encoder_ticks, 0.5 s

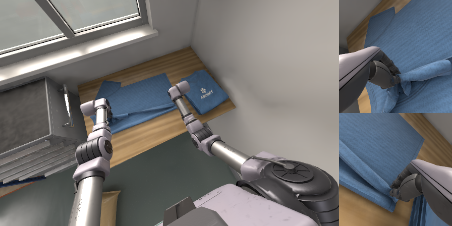R joints 25 -2 67 -3 -75 3, 557 -252 30, -34 1 -94, 94 -3 -34, 0, tips 14 37 125, 21 50 125, 5 50 126, -11 47 122, -28 49 110. L joints 56 -2 14 -1 -52 0, 654 245 41, -34 1 -94, -94 3 34, 0, tips 13 -38 124, 21 -51 126, 5 -51 125, -11 -47 122, -28 -48 109. Torso joints 523. Base. Camera 210 -24 830, 33 -16 -93, -43 -90 0
2335,2021,2808,2014,1194,2082,0,14,37,125,21,50,125,5,50,126,-11,47,122,-28,49,110,2682,2023,2204,2033,1454,2051,0,13,-38,124,21,-51,126,5,-51,125,-11,-47,122,-28,-48,109,523,0,0,2048

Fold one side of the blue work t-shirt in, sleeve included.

2285,2017,2874,2003,1229,2081,0,21,77,104,18,27,114,5,38,120,-10,47,122,-29,49,110,2550,2024,2449,2036,1388,2043,0,20,-75,104,19,-30,115,5,-41,119,-10,-47,122,-28,-49,109,523,0,0,2048
